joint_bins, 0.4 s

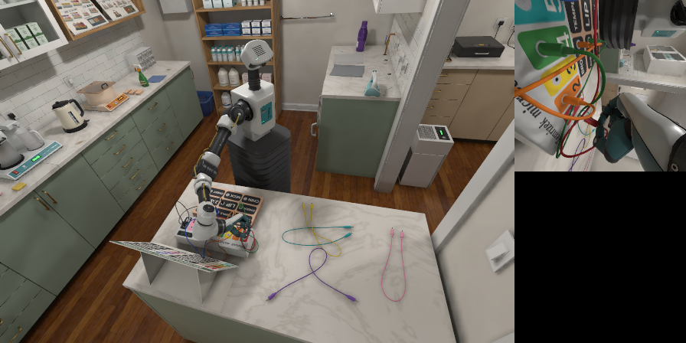R joints 31 61 60 114 -105 -149, 450 -501 991, 69 39 -61, -49 87 0, 0, tips 17 38 106, 19 54 108, 7 44 66, -10 42 59, -22 41 54. Torso joints 366. Base. Camera 957 -833 1898, -57 46 -68, 69 72 -9

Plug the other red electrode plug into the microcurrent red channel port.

137 121 116 116 122 122 0 128 128 128 128 128 128 128 128 128 128 128 128 128 128 128 128 128 128 128
